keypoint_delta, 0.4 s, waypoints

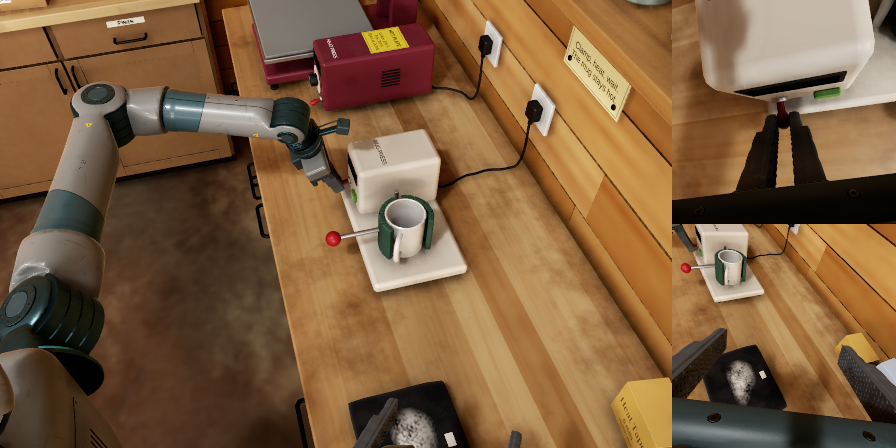R 102 656 258, 35 56 75, 93 -12 -35, 128. L -35 940 930, 30 92 26, 23 20 -95, 14. Camera 1889, -3 76 65, 100 4 0

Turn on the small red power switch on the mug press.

R499500499501500501501499501 L503483499500499506503501495
